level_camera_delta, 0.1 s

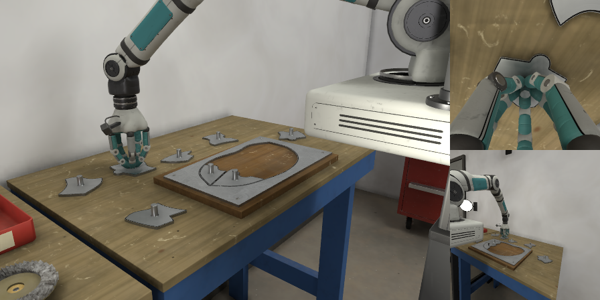R -257 356 950, 0 100 0, -35 0 94, 12, tips 0 -13 146, 12 -4 148, 8 11 147, -9 12 147, -13 -4 147. Base. Camera 380, 0 32 95, 100 1 0

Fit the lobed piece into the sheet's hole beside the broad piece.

R500500500500500500488t500507496i489504494m494492494r506492495l507503494 B500500500
